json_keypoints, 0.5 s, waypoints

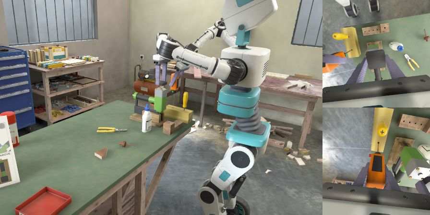R 489 -79 986, 42 -2 -91, 5 100 0, 42. L 498 82 1030, -1 0 -100, 5 100 0, 59. Base. Camera -213 1430 1429, 43 -83 -35, -88 -48 5
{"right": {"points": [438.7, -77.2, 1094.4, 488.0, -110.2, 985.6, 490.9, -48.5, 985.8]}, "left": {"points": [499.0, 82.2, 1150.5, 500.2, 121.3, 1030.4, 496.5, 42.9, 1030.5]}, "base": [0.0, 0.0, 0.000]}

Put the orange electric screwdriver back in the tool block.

{"right": {"points": [438.0, -77.2, 1096.3, 487.4, -105.3, 987.5, 489.8, -53.5, 987.6]}, "left": {"points": [500.5, 70.5, 1132.0, 502.3, 104.9, 1012.0, 499.1, 36.5, 1011.9]}, "base": [-0.2, 0.2, 0.001]}
